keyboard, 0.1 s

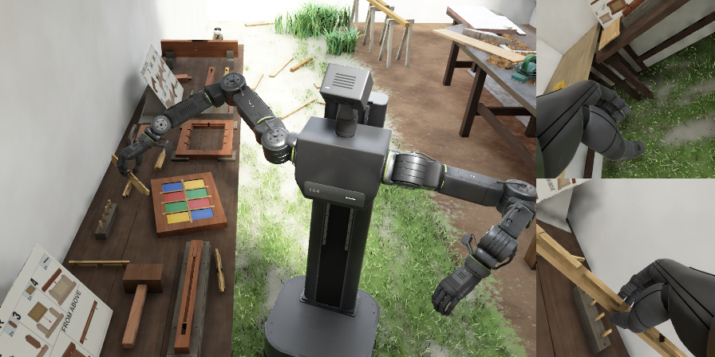R -465 895 1357, -26 94 -21, -70 -33 -64, 14, tips 13 23 105, 18 50 106, 4 50 105, -11 49 103, -23 46 92. L 474 923 824, 0 100 0, 91 0 41, 39, tips 13 -14 105, 18 -65 105, 3 -65 105, -10 -66 102, -23 -68 92. Base. Camera 1076, 1 55 83, 100 -2 0

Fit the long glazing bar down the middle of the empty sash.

R> w1 x14 L> w1 B -7 -3 -2.5
